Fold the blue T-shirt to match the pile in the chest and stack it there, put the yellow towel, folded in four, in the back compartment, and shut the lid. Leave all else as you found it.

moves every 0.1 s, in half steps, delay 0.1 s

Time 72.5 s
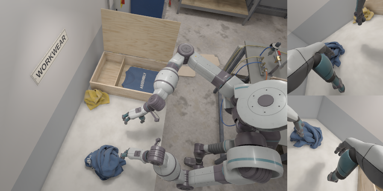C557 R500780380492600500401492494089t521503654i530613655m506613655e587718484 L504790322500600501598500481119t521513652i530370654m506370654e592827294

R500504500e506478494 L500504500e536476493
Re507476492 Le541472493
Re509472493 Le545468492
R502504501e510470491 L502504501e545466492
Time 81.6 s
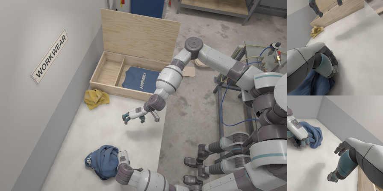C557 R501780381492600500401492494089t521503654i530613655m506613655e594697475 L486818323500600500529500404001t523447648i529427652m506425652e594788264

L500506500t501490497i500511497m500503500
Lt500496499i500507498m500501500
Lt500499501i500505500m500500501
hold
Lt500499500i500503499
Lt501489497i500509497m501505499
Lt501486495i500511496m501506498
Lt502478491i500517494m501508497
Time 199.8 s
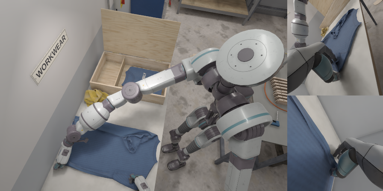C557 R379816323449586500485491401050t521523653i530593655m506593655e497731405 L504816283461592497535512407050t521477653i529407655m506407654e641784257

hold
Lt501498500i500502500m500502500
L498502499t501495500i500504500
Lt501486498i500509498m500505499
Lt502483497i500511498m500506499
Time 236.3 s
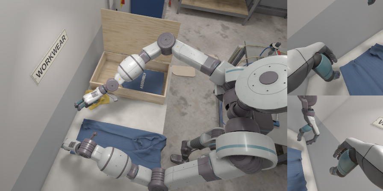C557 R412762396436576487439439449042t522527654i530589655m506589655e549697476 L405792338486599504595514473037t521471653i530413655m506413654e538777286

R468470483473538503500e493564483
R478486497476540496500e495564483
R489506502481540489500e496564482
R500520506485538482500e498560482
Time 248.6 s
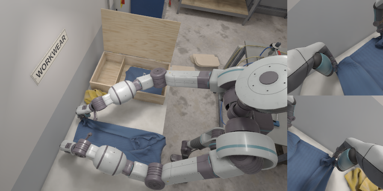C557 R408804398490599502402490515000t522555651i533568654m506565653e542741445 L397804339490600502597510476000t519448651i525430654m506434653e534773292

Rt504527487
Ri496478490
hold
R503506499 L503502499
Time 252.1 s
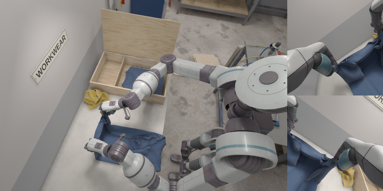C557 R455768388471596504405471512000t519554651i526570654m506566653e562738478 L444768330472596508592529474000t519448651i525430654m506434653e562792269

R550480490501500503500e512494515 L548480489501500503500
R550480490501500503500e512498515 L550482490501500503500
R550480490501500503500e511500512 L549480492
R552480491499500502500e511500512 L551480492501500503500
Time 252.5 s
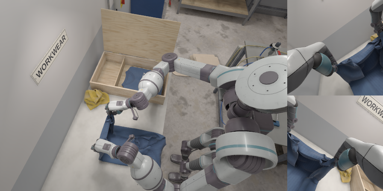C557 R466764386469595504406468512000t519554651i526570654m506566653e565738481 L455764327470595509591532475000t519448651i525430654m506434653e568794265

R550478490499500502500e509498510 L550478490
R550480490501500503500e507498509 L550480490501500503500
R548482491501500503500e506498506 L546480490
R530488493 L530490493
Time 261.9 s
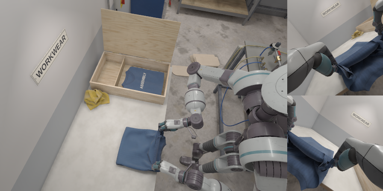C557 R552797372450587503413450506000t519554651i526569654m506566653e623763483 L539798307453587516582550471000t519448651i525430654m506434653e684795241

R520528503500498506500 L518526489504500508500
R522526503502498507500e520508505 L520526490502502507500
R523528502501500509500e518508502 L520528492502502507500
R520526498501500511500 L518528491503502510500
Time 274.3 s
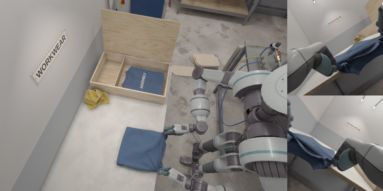C557 R562813372429571503429429503000t519554651i525570654m507563652e636772482 L548813303433570525566571475000t519448651i525430654m506434653e706783238

R507508498502500532500i503476490e507518486 L507508498511498529500
R505510498500500530500 L506510500509498529500
R503510499500500530500m500494497 L504510499510500527500
R504510499502500530500i492484492 L503508497512500527500
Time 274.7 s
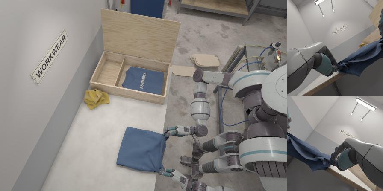C557 R563814371415553503447415503000t520558650i538561653m507564652e638775479 L549814303420553529550585481000t519448651i525430654m506434653e708784241

R505510498502502530500i491487494 L503510497512500527500
R504508499500502530500i492486493e495518477 L504510499512500527500
R504508499501500528500i495484492 L503508499510500527500
R501504498502500520500t507516493i497488494m500494497 L501506498506500519500t505479491i504519493m500506497
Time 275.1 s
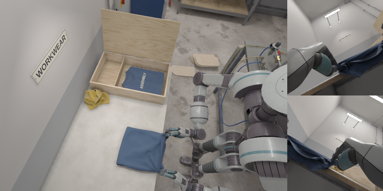C557 R563814371406533504467406502000t518558650i533564654m506565653e638779474 L550814303411533533531594489000t519448651i525430654m506434653e706787244

R503506499t505501500i497497499m500499500 Lt503494498i504508497m500500499
R502502501499500504500t504487503i497507501m500507501 L502500501501500503500t502507501i503498500m500493501
R502500501499500504500t505488504i497505501m500503501 L502500501501500503500t500507502i500499500m500495502
R500500500501500504500t505484504i497507500m500506501 L502502501501500504500t500511502i500495500m500493502
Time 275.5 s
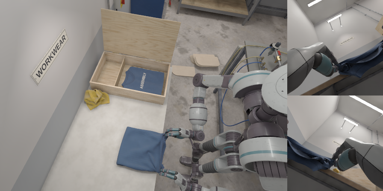C557 R564815371404528504472404502000t520549652i530569654m506570654e638780473 L550815303410529533527596490003t521453652i530429654m506429654e705788245

R500500500t502492502i499503500m500502501 L500500500501500504500t500506501i500497500m500497500
R500502500501500503500t500494500i500505500m500505500 L500500500501500503500t500506500i500495500m500495500
R501502498501500504500t499500499i501501500m500501500 L500500500503500503500t501500500i500499500m500499500
R503502499t499498499i501503500m500504500 L503502499t500503500i500496500m500496500
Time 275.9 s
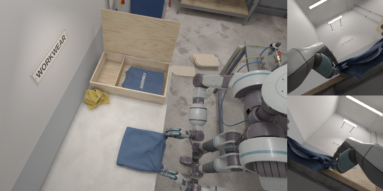C557 R564815371403526504474403501012t522541653i530574654m505574654e638781472 L550815303409526534524597491015t521460653i530425654m506424654e704788245

R503502499499500504500t500499500i500501500m500502500 L504502499501500504500t500501500i500498500m500498500
R503502497501500504500t500496500i500505500m500505500 L504504501501500504500t500505500i500495500m500495500
R504504495500500506500t500498500i500502500m500502500 L506506502502500505500t500501500i500499500m500499500
R506506496500500506500t500496500i500505500m500505500 L506506502504500508500t500504500i500496500m500496500
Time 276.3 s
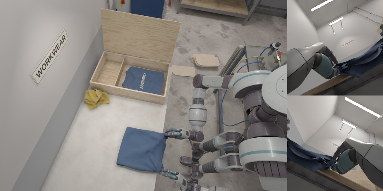C557 R564815370403522504478402501019t521539653i530578654m505578654e638782471 L551815303409522534521597492022t521463653i530421654m506421654e704789246

R506506496500500506500t500498500i500501500m500501500 L508506503502500507500t500502500i500498500m500499500
R506506494502500507500t500495500i500504500m500504500 L508506503502500507500t500505500i500495500m500495500
R506506494501500509500t500498500i500502500m500501500 L508506503502500505500t500501500i500499500m500499500
R506508494500500506500t500496500i500505500m500505500 L508506503502500505500t500504500i500496500m500496500
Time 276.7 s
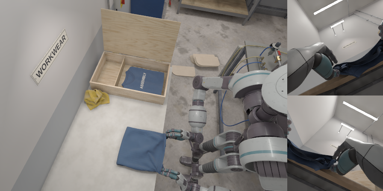C557 R566816369402517504483401501026t521535653i530581654m505581654e638784469 L553817304408517534516599494029t521467653i530417654m506417654e704790248

R505506493500500506500t500499500i500502500m500502500e510512489 L507506505502500507500t500502500i500499500m500499500
R505506493500500506500t500495500i500504500m500505500 L507508505502500507500t500505500i500495500m500495500
R506506496500500506500t500498500i500501500m501501500 L508506503504500508500t500501500i500499500m500499500
R506506496500500506500t500495500i500504500m501504500e508512488 L508506503504500508500t500504500i500496500m500496500
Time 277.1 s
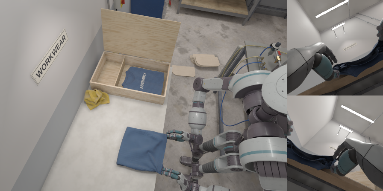C557 R567817368401512504488401501034t521531653i530585654m506585654e639786466 L554818305407511534511599496036t521470653i530414654m506414654e703791250

R506506494502500507500t500498500i500502500m500501500e517516489 L508506503502500505500t500502500i500499500m500499500
R506506494501500509500t500495500i500505500m500504500e519516488 L508506503502500505500t501505500i500496500m500495500
R506506494499500508500t501499500i500502500m500501500e517514487 L508506503502500507500t501501500i500499500m500499500
R504506495500500506500t501496500i500504500m500504500e511510487 L506506502502500507500t500504500i500496500m500496500
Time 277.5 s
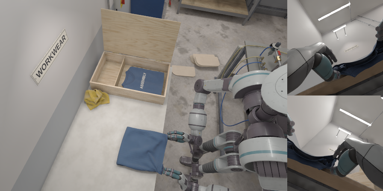C557 R568819367400506504494400501041t521527653i530589654m506588654e643789464 L556819305406506535506600498042t521473653i530411654m506410654e702792251

R504508495500500506500t500498500i500501500m500502500 L506508502502500505500t500501500i500498500m500499500
R502508494t500495500i500504500m500505500e508510488 L503508503502500505500t500505500i500495500m500496500
R501508496501500503500t500498500i500501500m500501500e514512490 L501508504t500501500i500499500m500499500
R501506498501500503500t500496500i500504500m500504500 L501506504501500504500t500504500i500496500m500496500
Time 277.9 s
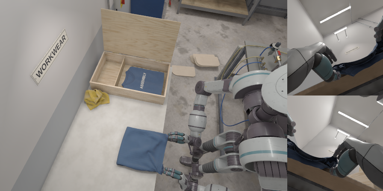C557 R569820366400503504497400500048t521524653i530592654m506592654e645791461 L557820306406503535502600499049t521477653i530407654m506407655e701794253

R501508496501500504500t500499500i500501500m500501500 L501508504t500501500i500499500m500499500
R499510496t500495500i500505500m500505500 L501510504501500503500t500505500i500496500m500496500
R498508495499500502500t500499500i500501500m500501500 L501508503501500503500t500502500i500499500m500499500
R499508496499500502500t500496500i500504500m500504500e506508489 L501508503501500503500t500504500i500496500m500496500
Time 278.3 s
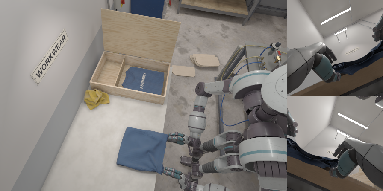C557 R568822365400500504500400500055t521521653i530596654m506596655e645793459 L557822307406500535500600500055t521480653i530404654m506404655e699795254

R499508497501500504500t500499500i500501500m500501500e515510488 L501508504501500503500t500501500i500499500m500499500
R501508498t500495500i500504500m500504500 L501508504501500503500t500504500i500496500m500496500
R499508497499500502500t500499500i500501500m500501500 L501508504501500503500t500501500i500499500m500499500
R499510496499500502500t500496500i500504500m500504500 L499510502501500503500t500504500i500496500m500496500
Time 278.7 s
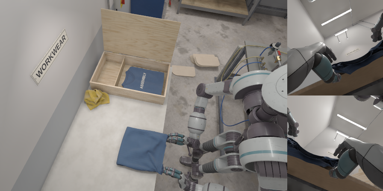C557 R568823364400498504502400500061t521517653i530598654m506599655e646794457 L557823308406498535498600501061t521483653i530401654m506401655e698796256

R499508496t500494500i500507500m500506500 L499508502501500503500t500507500i500494500m500494500
R499504497499500502500t500490500i500510500m500509500 Lt500510500i500491500m500490500
Rt500489500i500511500m500511500 Lt501511500i500489500m500489500
R500500500t501488500i500510500m500511500 Lt501511500i500489500m500489500
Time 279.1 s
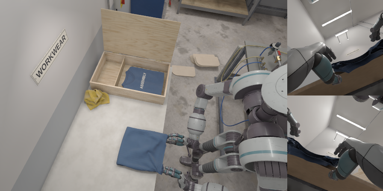C557 R568824364400496504504400501080t521508653i530609655m506608655e646795456 L557824308406496535497600501080t521492653i530392654m506391655e697797256

Rt501489500i500510500m500510500 Lt500510500i500490500m500491500
Lm500494500
hold
R498500499 L497500501
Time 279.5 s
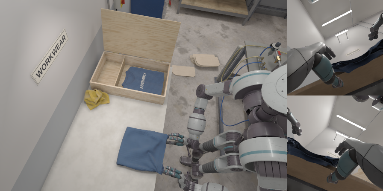C557 R568824364400497504503400500100t522497653i530618655m506618655e646795456 L557824308406497535497600501100t521502653i530382655m506382655e697797256

R492498499502500501500 L492500504
R483498500 L485498507499502502500
R474498502 L476498509
R469498504 L468500508
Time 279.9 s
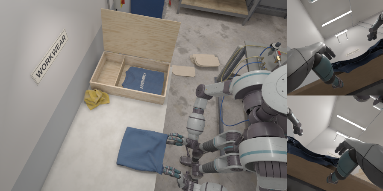C557 R565824364400496504504400500100t522497653i530618655m506618655e645795456 L554824309407496535496600501100t521502653i530382655m506382655e694798257

R464498507 L464500507
R463500508 L464500507
R461502508 L463500508
R462504506 L463502508
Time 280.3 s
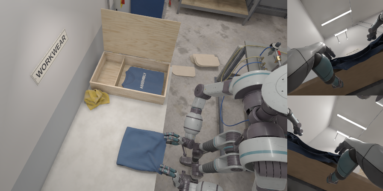C557 R557824365400496504504400500100t522497653i530618655m506618655e641794455 L546824311407496535496600501100t521502653i530382655m506382655e688801258

R461504508 L461504508
R463506508e478496497 L461506508
R466510507 L464510507
R471516505 L471518505
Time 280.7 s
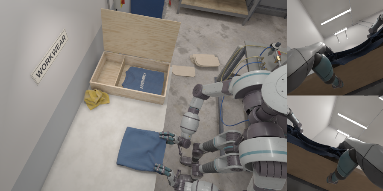C557 R550825367400496504504400500100t522497653i530618655m506618655e638794455 L539825313407496535496600501100t521502653i530382655m506382655e683803259

R480524504 L482524502
R490526503 L489526501
R497516501 L496516501
hold
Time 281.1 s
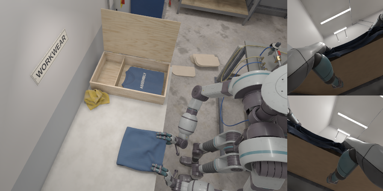C557 R546830368400496504504400500101t522497653i530618655m506618655e636795451 L535830313407496536496600501100t521502653i530381654m506382655e677805262

hold
hold
Li500501500
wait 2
R500502500
L500502500
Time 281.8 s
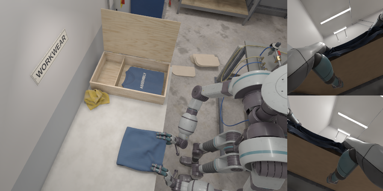C557 R546830367400496504504400500101t522497653i530619655m506618655e636795451 L535830313407496535496600501100t521502653i530382654m506382655e677805262

hold
R500502500
Ri499499500 Li499500501
R500502500
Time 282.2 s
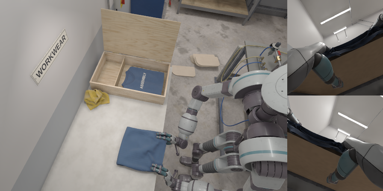C557 R546830368400496504504400500101t522497653i530618655m506618655e636795451 L535830313407496535496600501100t521502653i530382655m506382655e677805262

L498500499498498499500
R500502500 L498502499i500501500
L500502500501500498500
R500502500
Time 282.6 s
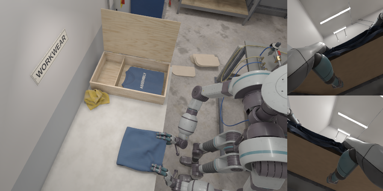C557 R546830367400496504504400500100t522497653i529618655m506618655e636795451 L535830313406497535497600501100t521502653i529382655m506382655e677805262

R498502499 L500500500500500500500
hold
R500502500 Li501501500
R500502500501500498500 L500502500
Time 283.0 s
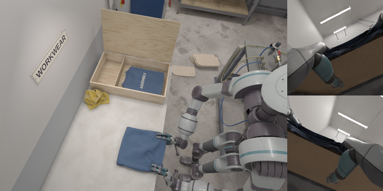C557 R546831367400496504504400500100t522497653i529618655m506618655e636795451 L535830313406497535497600501100t521502653i530382655m506382655e677805262

Li501501499
L500500500
R502500501i501500500
R503500499 L503502499
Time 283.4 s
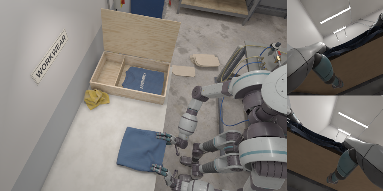C557 R546831367400497504503400499101t522497653i530618654m506618655e637795451 L535830313406497535497600501100t521502653i530382654m506382655e677805262

R504502499 L505502498i499501501
R507502498 L507500498
R509502499 L509500499i499501501
R510500497 L509502499
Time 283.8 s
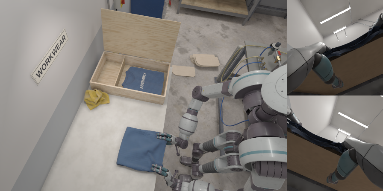C557 R547831367400497504503400499101t522497653i530619654m506618655e637795451 L536830313406497535497600501100t521502653i530382655m506382655e678805262

R509500499i499499500 L509502499
R509500499 L509500499
R509502499 L509500499
R510502497i500499501 L510500497
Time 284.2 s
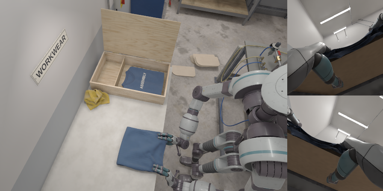C557 R549831367400497504503400499100t522497653i530618654m506618655e638795451 L538831313406497535497600501100t521502653i529382655m506382655e679805261

R507502498 L510500497
R507502498 L509502499i501500500
R509502499 L509502499
R510502497 L509502499
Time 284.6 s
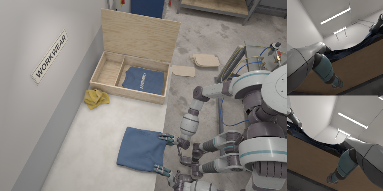C557 R551832366400497504503400499100t522497653i530618655m506618655e639796451 L540831312406497535497600501100t521502653i530382655m506382655e681804261

R509500499i500500499 L509502499
R507500498 L507502498
hold
hold
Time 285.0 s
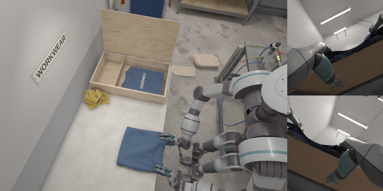C557 R553832366400497504503400499100t522497653i530618654m506618655e640796451 L542831312406497535497600501100t521502653i530382655m506382655e682804261

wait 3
Rt500501500m500499500 Li500499500
R505494498 L504496501t500498500i499500500
R508488496499500502500t500502500i500498500 L508492501t501493501i499503500m500502500
R510486495m500499500 L513488500t500498500i500502500
R512486496t500502500i500497500m500499500 L513488500t500494501i500503501m500503500
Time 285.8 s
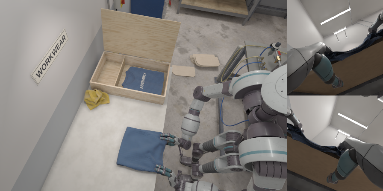C557 R553831366400497504503400500099t522498653i530617654m506617655e640796451 L543830312406497535497600501097t521500654i530383655m506382655e683803260

R514486496t499503501 L513486500502500501500t500502500i500500499m500501500
R513486498t500510501i500493501m500497500 L513486498t500499500i500503500m500504500
R513486498t500503500i500497500 L516486497i500502499
R515486499t500502499i500497500m500495500 L516486497t500499499i500504500m500505500
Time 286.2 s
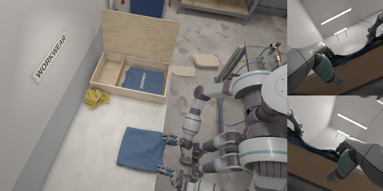C557 R557827365400496504503400500088t522505654i530612655m506615655e642795454 L546827312406497535497600501091t521498654i530386655m506386655e688802259

R516486497t500499500i500499500m500499500 L514486496t500498500
R512486496t500510500i500492500m500496499 L511484498t500497500i500504500m500504500
R507486498t500502500i500498500m500498500 L509486499t500496500
R504486499499500497500t500503500i500498500m500495500 L504486499499500497500i500504500m500504500
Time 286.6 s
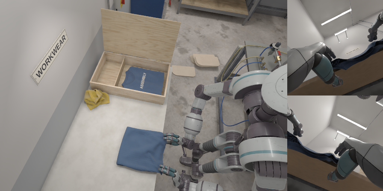C557 R560824364400497504503400500079t522509654i530606655m506611654e643795455 L549824311406497535497600501084t521495654i530390655m506391655e691800258

R502486501t500501500i500498500m500498500 L502486501t500497500
R500486500t500509500i500492500m500497500 L500488500499500497500t500497500i500504500m500504500
R497486501501500498500t500501500i500498500m500498500 L500488500t500497500
R498486499t500501500i500499500m500495500 L498486499499500497500t500497500i500504500m500503500
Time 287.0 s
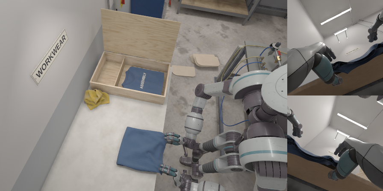C557 R560821364400498504502400500071t522514654i529602655m506608654e643794457 L549821311406499535499600500076t521491654i530395655m506395655e693799257

R500486500499500497500t500499500m500495500 L498486499t500496500m500503500
R500488500499500497500t500505500i500496500m500499500 L500486500499500497500i500504500m500504500
R500488500501500498500t500499500i500499500m500499500 L500488500t500496500
R500486500501500498500t500502500i500497500m500496500 L500486500499500497500t500496500i500504500m500504500
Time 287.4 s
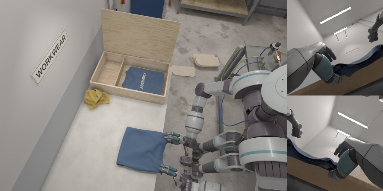C557 R560819364400500505500400500067t522515654i529601655m506604654e644793459 L549818311406501535501600500068t521487654i530399655m506399655e695798256

R499486502501500496500t500503500i500498500m500495500 L499486502t500496500
R499486502i500496500m500495500e494492511 L499486502499500497500t500496500i500504500m500504500
R500488500499500497500t500504500m500496500 L497486501t500496500
R498488499499500497500t500506499i500496500m500498500 L498488499499500497500t500494499i500504499m500503499
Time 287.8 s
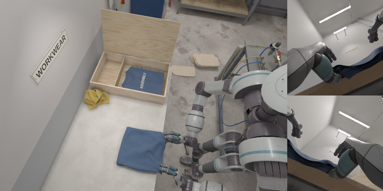C557 R560816364400502505498400500060t522517654i529598655m506599654e643791461 L548816311406503535503600499059t521483654i529403655m506403655e696797255

R496486501499500496500t501517498i500489499m500494499 L497488501499500496500t500500499i500501500m500502500
R496486501500500494500t499500500i500497500m500498500 L497486501498500493500t500498500i500503500m500503500
R496488501500498494500t499499500i500499500m500497500 L497488501498500493500t500498500i500501500m500501500
R495488502500498494500t499500500i500498500 L497488501498500495500t501488499i500507499m500503499
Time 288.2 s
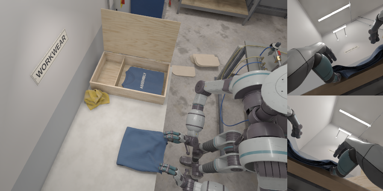C557 R559813364400506505494400500047t522525653i529591654m506594654e644790463 L548813311406507535506600498054t522480653i529406654m506406655e698795254

R495488502500500494500t500501500i500499500m500499500 L495488502498500495500t500498500i500502500m500503500
R496488501500500494500t500503500i500498500m500497500 L493488502498500493500t500498500i500503500m500504500
R496490501498500493500t500503500i500498500m500499500 L496490501498500493500t500497500i500502500m500501500
R496490501498500493500t501513498i500492499m500496499 L497490501498500495500t501485498i500509499m500504499
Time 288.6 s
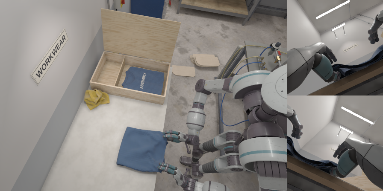C557 R558811365401511504489401500045t521526653i529590654m506592654e644789465 L547811311407512534511599496045t522475653i529410654m506410654e699794253

R497494501t500501500i501500500m500498500 L498494499t499499500i500501500m500501500
R497496501t500503500i500497500m500498500 L498496499t500495500i500503500m500504500
Rt499494501i500504501 Lt499507501i500496501m500499501
hold
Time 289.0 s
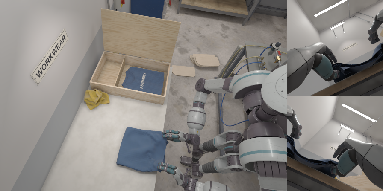C557 R557810365401514504486401501037t522531653i530587654m506590654e644788466 L546810311407514534513599495036t522469652i529414654m506412654e699794252

hold
hold
hold
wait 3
R496500501501500498500 L496500501499500497500
